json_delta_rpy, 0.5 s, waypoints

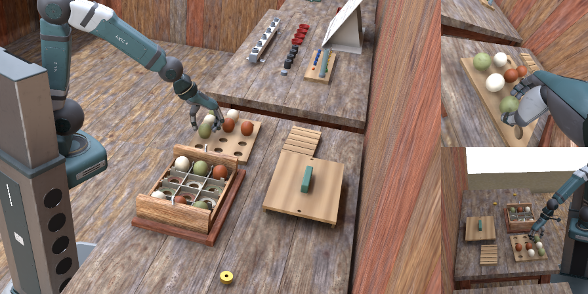R 378 -295 52, 0 0 -100, 71 -71 -1, 44, tips 15 17 124, 21 76 126, 4 77 125. Base. Camera -700 -1158 858, 68 50 -54, 62 -78 6

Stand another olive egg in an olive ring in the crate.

{"arm": {"position": {"x": 0.0, "y": -0.1, "z": 0.5}, "grip": 0.23, "thumb": {"thumb_x": 1.0, "thumb_y": 3.2, "thumb_z": 0.1}, "index": {"index_x": 0.0, "index_y": -4.5, "index_z": 0.1}, "middle": {"middle_x": 0.0, "middle_y": -7.2, "middle_z": 0.0}}}
